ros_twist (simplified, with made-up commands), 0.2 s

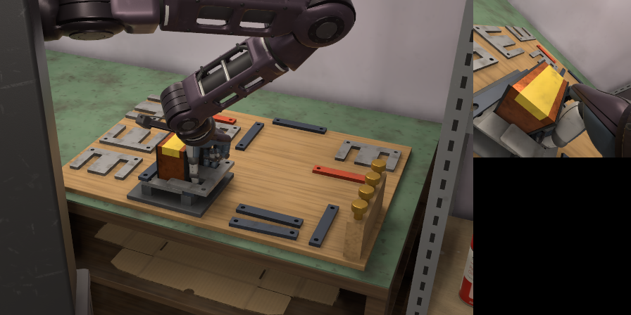R 265 -327 62, 1 1 -100, 84 -54 0, 49, tips 13 8 104, 20 69 105, 5 70 105, -9 35 51, -18 33 47. Base. Camera -756 -202 700, 85 -15 -51, -17 -98 1

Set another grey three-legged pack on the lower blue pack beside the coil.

twist: {linear: {x: 0.000, y: -0.003, z: 0.021}, angular: {x: 0.00, y: 0.00, z: 0.00}}
gripper: {position: 0.039}
thumb: {thumb_x: 0.001, thumb_y: 0.021, thumb_z: 0.000}
index: {index_x: 0.000, index_y: 0.000, index_z: 0.000}
middle: {middle_x: 0.001, middle_y: -0.006, middle_z: 0.000}
ring: {ring_x: 0.000, ring_y: -0.003, ring_z: 0.007}
little: {little_x: 0.000, little_y: 0.000, little_z: 0.000}
cmd_vel: {linear: {x: 0.000, y: 0.000}, angular: {z: 0.00}}
